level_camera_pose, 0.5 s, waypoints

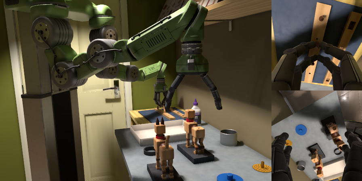R 162 164 732, 0 100 0, -97 0 22, 126, tips 18 -74 147, 18 74 147, -18 74 147, -18 -74 147. L 160 370 1673, 0 100 0, 91 0 42, 5, tips 18 12 146, 18 -9 146, -18 -4 146, -18 6 146. Base. Camera 436, -1 16 99, 100 5 0
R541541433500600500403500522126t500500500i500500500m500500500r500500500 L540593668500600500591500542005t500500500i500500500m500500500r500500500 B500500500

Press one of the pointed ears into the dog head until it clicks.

L546576651500600500586500552000t500482491i500526485m500527482r500474484 B500501500
